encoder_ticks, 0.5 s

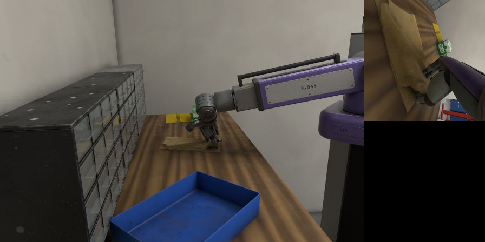R joints 56 78 49 -44 -85 65, 224 -487 16, -35 21 -91, -53 -85 1, 52, tips 15 15 122, 21 86 123, 4 79 123, -12 77 120, -27 79 107. Torso joints 673. Camera 1093 163 423, -70 -66 -28, -68 73 -3
2682,2937,49,1551,1084,2789,52,15,15,122,21,86,123,4,79,123,-12,77,120,-27,79,107,673

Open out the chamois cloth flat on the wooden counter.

2682,2966,45,1554,1063,2768,65,15,6,122,21,89,122,4,89,123,-12,90,120,-28,90,104,673
